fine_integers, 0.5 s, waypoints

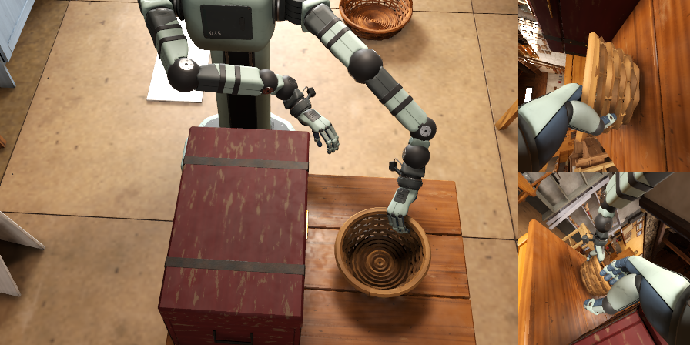R 407 306 156, 42 30 -86, 56 66 51, 50, tips 13 8 105, 18 71 106, 3 71 105, -10 71 102. L 620 516 86, 37 29 -88, -76 64 -11, 2, tips 15 -31 102, 19 -46 105, 3 -45 104, -11 -44 103. Camera 1429 223 1521, -56 -6 -83, -8 100 -2
40719,30593,15577,9987,25895,6481,4960,1277,846,10453,1762,7066,10551,344,7065,10532,-1041,7105,10224,61971,51553,8553,-11626,23967,1423,198,1529,-3116,10227,1879,-4601,10458,299,-4548,10360,-1059,-4441,10293

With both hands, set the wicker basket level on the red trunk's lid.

40694,30585,15589,9989,25891,6480,4982,1274,744,10457,1758,7084,10551,340,7048,10529,-1044,7087,10223,55001,51238,8603,-7918,25353,522,0,1630,-5475,9076,1604,-2637,9499,394,-3924,10179,-999,-4195,10097
